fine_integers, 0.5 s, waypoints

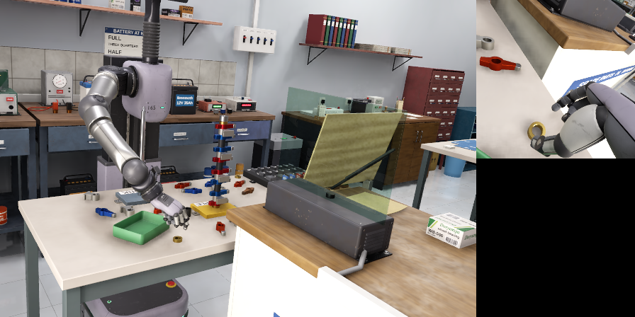R 613 -159 55, -18 32 -93, 87 49 0, 28, tips 13 11 105, 12 67 105, 5 37 63, -8 34 56. Base. Camera 1639 -750 586, -76 59 -26, 59 80 10
61350,-15866,5465,-14114,-24160,-2712,2816,1265,1130,10450,1222,6722,10530,532,3691,6289,-838,3382,5584,0,0,0

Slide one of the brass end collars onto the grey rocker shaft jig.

61646,-15148,677,-14123,-24160,-2713,2814,1275,1094,10454,1216,6740,10530,535,3703,6238,-839,3373,5563,-4,0,1
